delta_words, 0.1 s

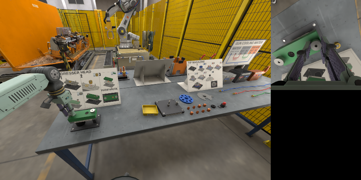R -385 414 361, 0 100 0, -97 0 25, 25. Base. Camera 532, 0 57 82, 100 0 0

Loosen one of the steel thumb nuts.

R up 1 tipaway 0 open 10 B500500500
